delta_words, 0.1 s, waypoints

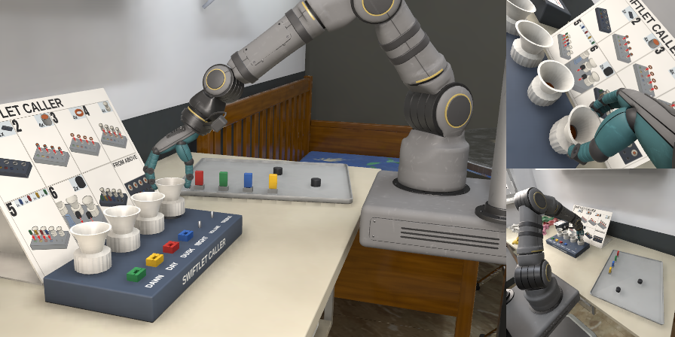R -155 289 1031, 2 100 -1, -100 2 -6, 48, tips 13 9 105, 20 70 106, 5 69 105. Base. Camera 395, 0 24 97, 100 -1 0

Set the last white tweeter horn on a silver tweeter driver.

R up 2 away 2 tipaway 1 cw 40 tipleft 1 close 17t500504500i499493499m500497500 B500500500
